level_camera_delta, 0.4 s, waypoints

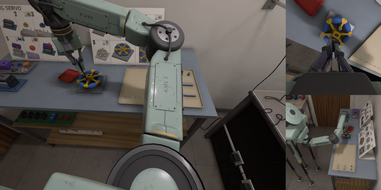R -277 349 436, 0 100 0, 90 0 43, 4. Base. Camera 489, 0 79 62, 100 0 0

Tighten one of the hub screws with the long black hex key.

R506501500500611500496 B500500500
